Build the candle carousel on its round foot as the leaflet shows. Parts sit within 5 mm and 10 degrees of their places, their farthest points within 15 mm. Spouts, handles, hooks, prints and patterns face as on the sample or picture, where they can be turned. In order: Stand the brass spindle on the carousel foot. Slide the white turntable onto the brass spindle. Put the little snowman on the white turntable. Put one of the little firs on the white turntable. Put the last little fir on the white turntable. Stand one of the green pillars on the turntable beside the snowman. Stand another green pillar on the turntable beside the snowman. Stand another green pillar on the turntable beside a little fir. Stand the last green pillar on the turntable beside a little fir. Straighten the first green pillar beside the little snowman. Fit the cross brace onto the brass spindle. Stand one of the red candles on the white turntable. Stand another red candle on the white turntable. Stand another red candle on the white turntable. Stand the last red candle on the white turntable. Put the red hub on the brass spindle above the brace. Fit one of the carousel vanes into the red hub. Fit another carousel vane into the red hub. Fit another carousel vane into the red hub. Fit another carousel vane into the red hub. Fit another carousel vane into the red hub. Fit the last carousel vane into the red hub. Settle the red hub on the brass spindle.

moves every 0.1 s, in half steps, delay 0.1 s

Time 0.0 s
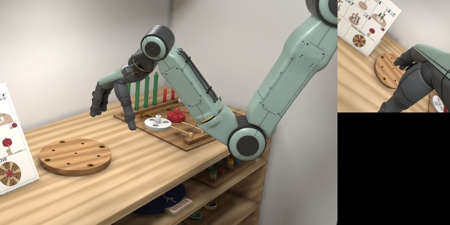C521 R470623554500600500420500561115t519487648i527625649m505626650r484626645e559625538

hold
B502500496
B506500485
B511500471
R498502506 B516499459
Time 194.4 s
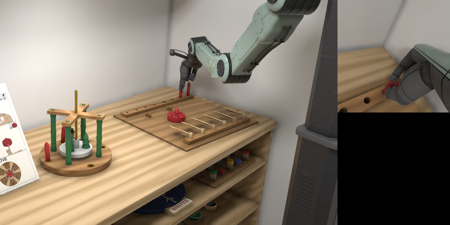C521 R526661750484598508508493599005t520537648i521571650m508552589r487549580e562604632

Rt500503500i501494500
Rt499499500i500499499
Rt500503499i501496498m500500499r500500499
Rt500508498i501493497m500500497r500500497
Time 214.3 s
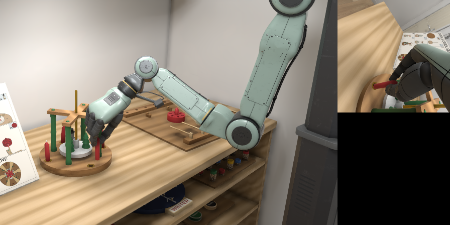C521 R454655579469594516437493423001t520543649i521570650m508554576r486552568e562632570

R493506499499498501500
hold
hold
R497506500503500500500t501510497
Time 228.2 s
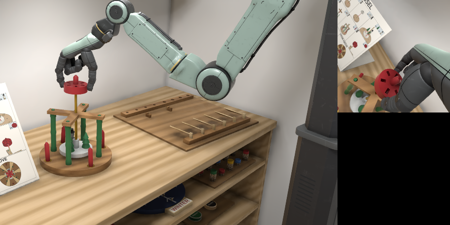C521 R437616599498600499401498513043t519513648i519597650m508554575r486552567e540599577

R500508500t503526497i503475496
R500514500t503528497i503474496
R503520500t503528496
R503522500i503473496
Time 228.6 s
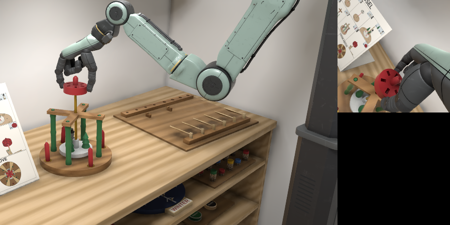C521 R437618599498600499401498513043t519514649i519597650m508554575r486552567e541600577

R500522500
R500520500
hold
R503512500
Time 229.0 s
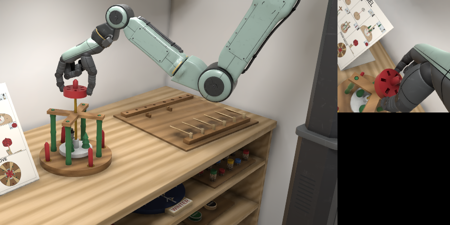C521 R437620599498600499401498513043t519514649i519597650m508554575r486552567e542600576

hold
hold
R500506500t501521498i503480498
R501502501t500507500i501493500
R500500500t500499500i499500500
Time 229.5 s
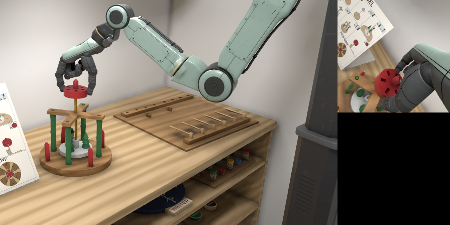C521 R437619599498600499401498513044t519513649i519598650m508554575r486552567e542600576

R500500500i499500500
R500488500i500501500
R501476501500502500500t501500500
R501474501500508500500t500498500i500503500
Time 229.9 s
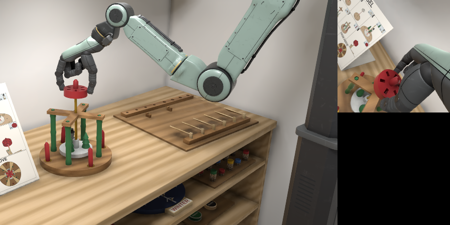C521 R437617599498600499401498514046t519511649i519600650m508554575r486552567e541599577

R501482501501512501500t500494500i500506500m500499504r500499504
R501490501501508501500t500495500m500498508r500497507
Ri501503500m500498509r500497509
Rm500499508r500498507
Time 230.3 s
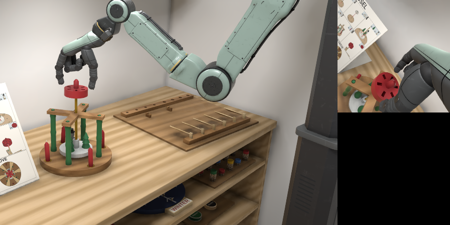C521 R437614600497600500402498519053t520506649i519605650m508552583r487549574e540599576

Rm500500506r500500505
R501500501500502500500t500503500i500499500m500501504r500500504
R503494506501508499500t500506500i500495500r500500502
R508490510503516500500t500509500i500492500
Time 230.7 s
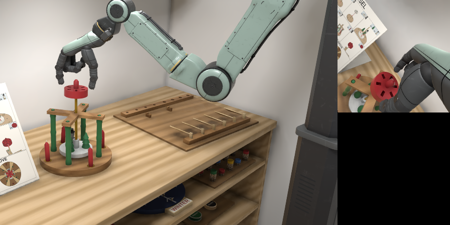C521 R437614600498600500402498522050t520509649i519604650m508553589r487548580e540599576

R508488512504530501500t500511500i500490500
R511492515504542501500t500511500i500490500
R518496516506550500500t500510500i500490500
R528502517507552498500t500509500i500489500
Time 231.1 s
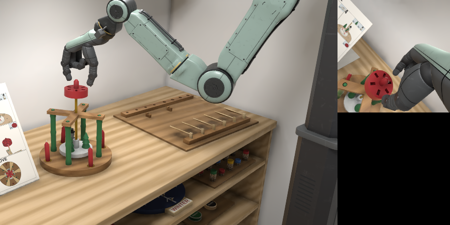C521 R440612604498600504413496550030t520522649i519591650m508553589r487548580e541600573

R542512522507552498500t500509500i500494500
R559522530504554498500t500502500i501494500
R579534535504554498500t500503500i501496500
R594546540506552497500t500501500
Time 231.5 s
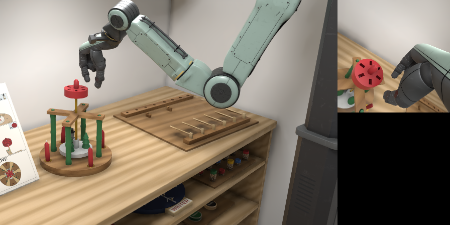C521 R453617610501600507440495580020t520528649i520582650m508553589r487548580e548603570

R602554542506548497500t501510498i501490498m500500498r500500498
R605556542504544498500t500502500i500499500m500500501r500500501
R607558540504540498500t500503499i500497499m500500501r500501500
R607558540506538497500t499497501i499504501r500500501
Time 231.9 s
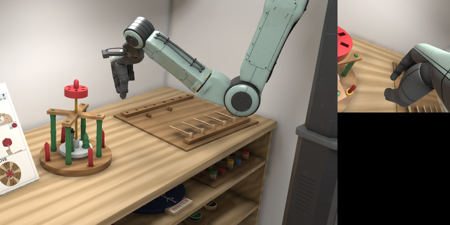C521 R476629619504599509471492595013t520533648i521578650m508553589r487548580e564607567

R605558542506538497500
R604560541503538497500
R605560539503538497500
R605560539504540496500
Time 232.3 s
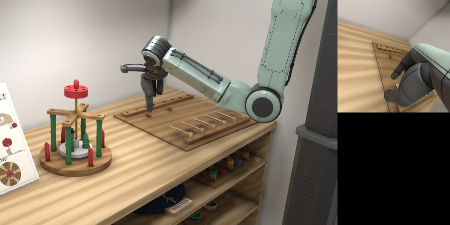C521 R499641628508599510499490599016t519531649i520580650m508553590r487548580e578609564

R604560541504542496500
R602558539506544497500
R595556535506548497500
R584550533506554497500
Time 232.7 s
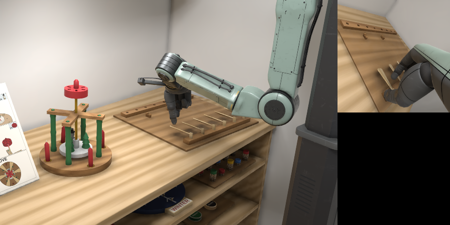C521 R522654637512599510533487594016t519531649i520580650m508553590r487548580e584609562

R561536526504556498500
R539522517504554498500
R519512509503550500500
R507506504501546501500
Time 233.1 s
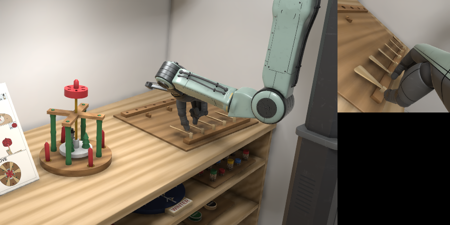C521 R532660641515599507567484572016t519531649i520580650m508553590r487548580e578609566

R501508501501534501500
R501510501501522501500
R503506500500510503500
hold
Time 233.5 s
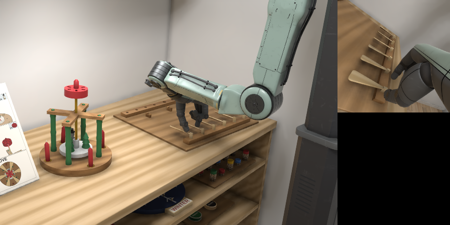C521 R532661641515599505580485558016t519531649i520580650m508553590r487548580e573609569

R500500500500500500500
hold
Rt500503500i500497500
R501506499t500507500i500494500
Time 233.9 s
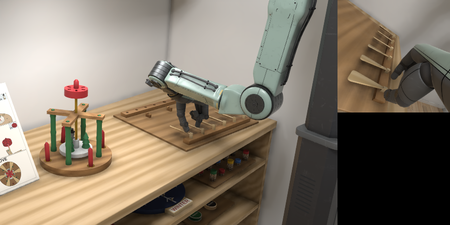C521 R532662641515599505580485558015t519532649i520580650m508553590r487548580e573609569

R503516497i501494500
R503522497t500505500i501494500
R501524499t500505500i501494500
R500520500t500505500i501494500
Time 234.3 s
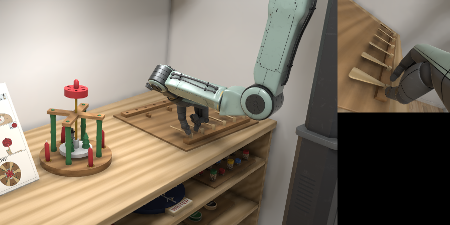C521 R533666641515599505580485558004t520539649i521572651m508553590r487548580e573609569

R500516500t500505500i501494500
R500508500t500505500i501494500
Rt500505500i500494500
Rt500501499i500497499
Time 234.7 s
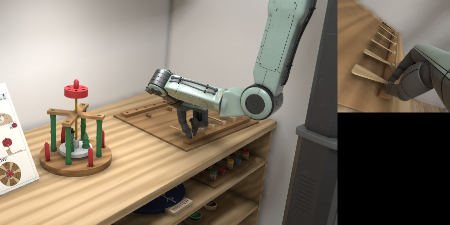C521 R532668641515599505580485558000t519544649i522566651m508553590r487548580e573609569

Rt501507497i501492497m500500498r500500498
Rt501514495i502487495m500499496r500500496
Rt502518494i503484494
Rm500500496r500500496
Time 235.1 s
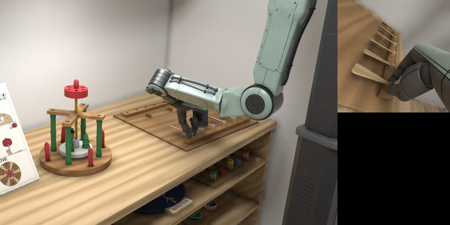C521 R533668641515599505580485558000t519545648i522565650m508552586r487548576e573609569

Ri503484494m500500496r500500497
R500490500m500500496r500500497
R500478500m500500496r500501497
R500468500
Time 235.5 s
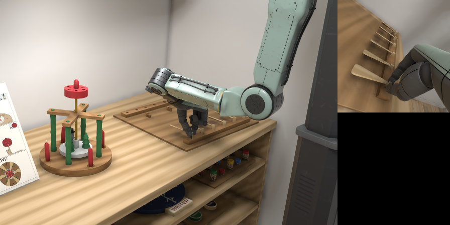C521 R532666641515599505580485558000t519546648i523565650m508552581r487549572e574609569

R500464500m500500496r500501497
R500476500
Rm500501497r500501497
hold
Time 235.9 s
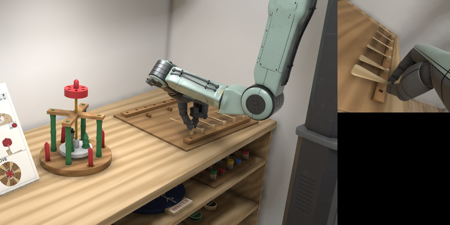C521 R533661640515599505580485558000t519546648i523565650m508553577r487550569e574609568

hold
R499494501499494499500m500501499r500501499
R499490501494486497500
R499490499490472496500
R496492499487462496500
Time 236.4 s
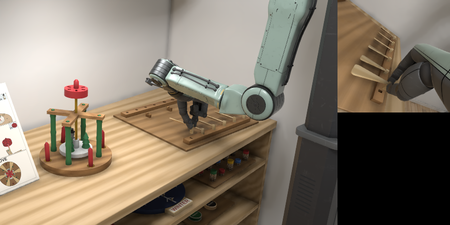C521 R532659641516599503575486565000t519546648i523565650m508554576r487551567e575609567

R491492498487454496500
R487490494487450496500
R477482487490448496500
R465474482493448499500
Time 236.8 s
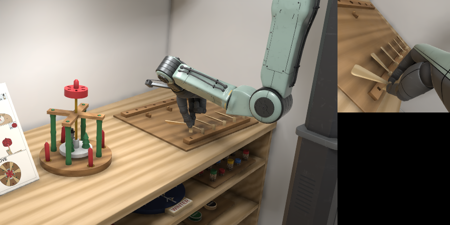C521 R530657639519598499546492588000t519546648i523565650m508554575r487551567e581609563

R449466473494448500500
R436458463494448500500
R422448455496450502500
R411442452496450504500
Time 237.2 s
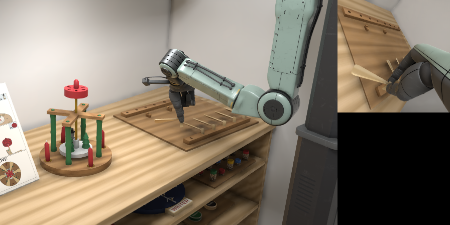C521 R518648633519598503507496600000t519546648i523565650m508554575r487551567e583609562

R407440450496452504500
R406442449496456504500
R404442448494458503500
R404440448494460503500
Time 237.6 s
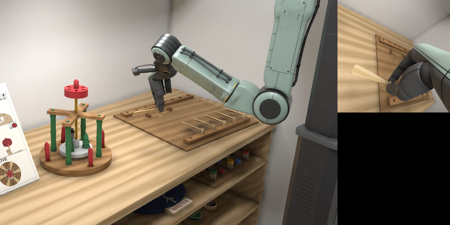C521 R497635621515599507471497596000t519546648i523565650m508554575r487551567e576609565

R403440449495460506500t503516495
R403440449495458506500
R406442449495458506500
R404442451495458506500
